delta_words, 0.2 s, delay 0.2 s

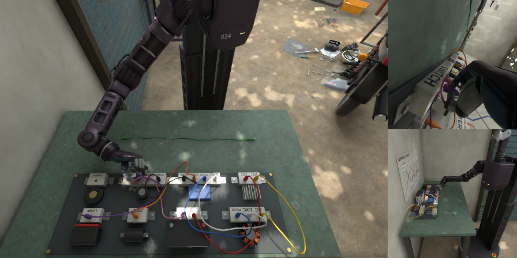R -178 590 202, 39 36 -85, 91 -1 42, 1, tips 13 28 91, 16 45 92, 6 38 53, -9 37 46, -18 35 42. Base. Camera 636, 0 83 56, 100 0 0

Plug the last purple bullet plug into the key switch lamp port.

R left 1 down 4 near 1 tipaway 0 close 1t506525484i506477480m500500500r500500500l500500500 B500500500
